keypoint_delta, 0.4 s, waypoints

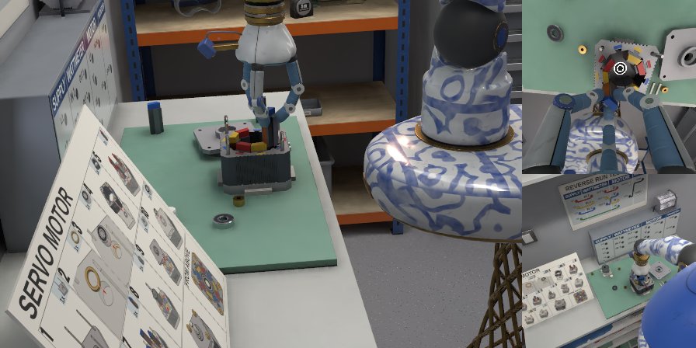R -12 449 1156, -1 100 -1, 35 1 94, 17, tips 0 -16 146, 14 8 146, -15 9 146. Base. Camera 583, -2 43 90, 100 5 0

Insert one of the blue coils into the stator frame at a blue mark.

R500502500505500514495500486t498517491i485490491m521486486 B500500500
